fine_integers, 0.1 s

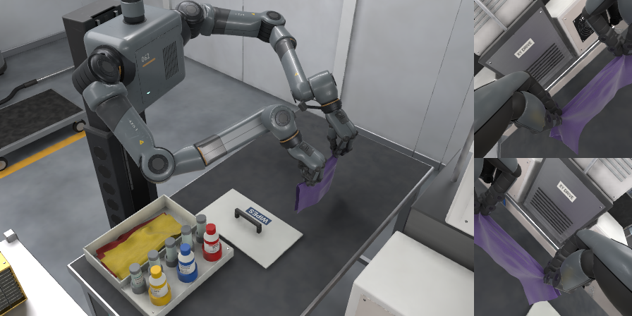R 650 -20 173, 2 0 -100, 100 -1 2, 0, tips 17 36 124, 23 47 124, 6 46 124, -14 42 56. L 679 141 173, 2 -1 -100, -93 37 -2, 0, tips 16 -37 124, 24 -48 124, 6 -46 124, -14 -43 56. Base. Camera 931 -976 1039, -38 68 -63, 88 48 0
64993,-2029,17319,22203,22022,232,0,1667,3618,12404,2350,4734,12387,560,4603,12400,-1352,4237,5625,67857,14071,17301,-17570,25946,-260,0,1634,-3720,12416,2358,-4830,12421,560,-4559,12373,-1353,-4253,5634,0,0,0

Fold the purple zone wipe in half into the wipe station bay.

62789,-1529,18399,21834,22427,102,0,2060,6446,11199,2255,3401,11813,560,3495,11723,-1336,4203,5690,65193,14789,18380,-18065,25699,-108,0,1984,-6527,11211,2272,-3488,11857,560,-3505,11721,-1330,-4174,5679,-6,0,4
